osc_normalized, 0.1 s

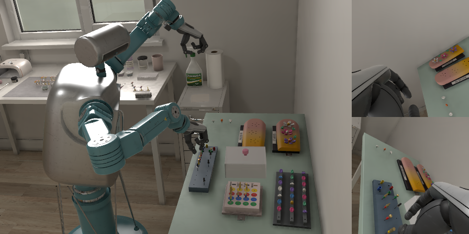R 468 -260 97, 5 3 -100, 88 46 6, 5, tips 15 33 125, 15 61 126, 7 44 74. L 521 83 337, 0 0 -100, -100 -1 0, 8, tips 18 -31 106, 18 -63 108, 6 -43 74. Base. Camera 342 -1530 879, 4 89 -45, 99 -9 -9

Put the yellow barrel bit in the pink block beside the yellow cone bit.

[0.003, 0.000, -0.034, 0.000, 0.000, 0.000, 0.89, 0.000, 0.000, 0.000, 0.000, 0.000, 0.000, 0.000, 0.000, 0.000, 0.000, 0.000, 0.000, 0.000, 0.000, 0.000, 0.84, 0.000, 0.000, 0.000, 0.000, 0.000, 0.000, 0.000, 0.000, 0.000, 0.000, 0.000, 0.000]
